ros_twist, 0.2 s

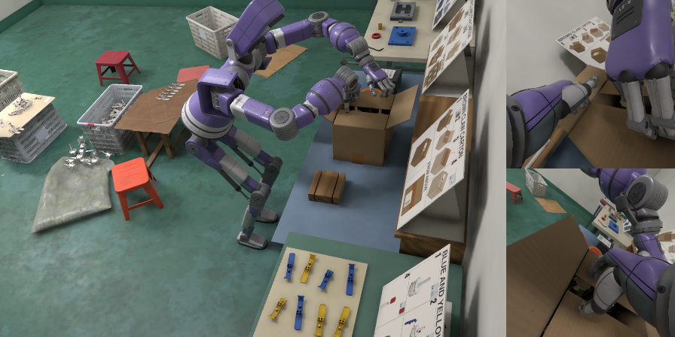R 543 3 208, 0 0 -100, 4 100 0, 59, tips 15 11 124, 23 85 125, 6 85 125, -10 41 66. L 650 65 216, 20 -17 -96, -74 62 -27, 0, tips 64 -95 80, 23 -80 105, 5 -84 111, -13 -78 105. Base. Camera 844 -1533 1326, -34 66 -67, 93 34 -14

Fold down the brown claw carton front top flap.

right_twist: {linear: {x: 0.000, y: 0.000, z: 0.000}, angular: {x: 0.00, y: 0.00, z: 0.00}}
right_gripper: {position: 0.062}
right_thumb: {thumb_x: 0.000, thumb_y: -0.008, thumb_z: 0.000}
right_index: {index_x: 0.000, index_y: 0.000, index_z: 0.000}
right_middle: {middle_x: 0.000, middle_y: 0.000, middle_z: 0.000}
right_ring: {ring_x: 0.000, ring_y: 0.000, ring_z: 0.000}
left_twist: {linear: {x: 0.179, y: 0.037, z: 0.132}, angular: {x: -0.06, y: -0.17, z: 0.43}}
left_gripper: {position: 0.000}
left_thumb: {thumb_x: 0.000, thumb_y: 0.000, thumb_z: 0.000}
left_index: {index_x: 0.000, index_y: 0.000, index_z: 0.000}
left_middle: {middle_x: 0.000, middle_y: 0.000, middle_z: 0.000}
left_ring: {ring_x: 0.000, ring_y: 0.000, ring_z: 0.000}
cmd_vel: {linear: {x: 0.000, y: 0.000}, angular: {z: 0.00}}
